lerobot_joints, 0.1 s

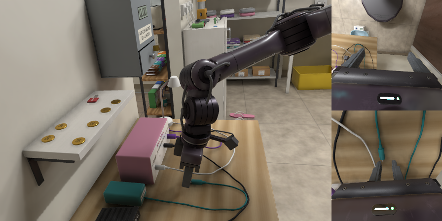R joints 60 33 -75 74 -69 -30 120, 568 -171 27, 21 0 -98, -2 100 0, 25. L joints 159 28 -117 136 -51 47 -161, 298 77 362, 0 0 -100, 0 100 0, 110. Torso joints 740. Base. Camera 467 348 489, 23 -87 -44, -97 -21 -10
{"right_j1.pos": 59.6, "right_j2.pos": 32.6, "right_j3.pos": -74.7, "right_j4.pos": 74.2, "right_j5.pos": -69.0, "right_j6.pos": -30.1, "right_j7.pos": 119.8, "right_grip.pos": 23, "left_j1.pos": 158.5, "left_j2.pos": 28.4, "left_j3.pos": -117.4, "left_j4.pos": 135.8, "left_j5.pos": -51.0, "left_j6.pos": 47.0, "left_j7.pos": -160.6, "left_grip.pos": 100, "t1.pos": 740.0, "forward.pos": 0.0, "left.pos": 0.0, "turn_left.pos": 0.0}

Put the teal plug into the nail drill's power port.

{"right_j1.pos": 58.3, "right_j2.pos": 35.3, "right_j3.pos": -74.4, "right_j4.pos": 77.8, "right_j5.pos": -68.7, "right_j6.pos": -30.6, "right_j7.pos": 120.5, "right_grip.pos": 23, "left_j1.pos": 158.5, "left_j2.pos": 28.4, "left_j3.pos": -117.4, "left_j4.pos": 135.8, "left_j5.pos": -51.0, "left_j6.pos": 47.0, "left_j7.pos": -160.6, "left_grip.pos": 100, "t1.pos": 740.0, "forward.pos": 0.2, "left.pos": -0.1, "turn_left.pos": 0.0}
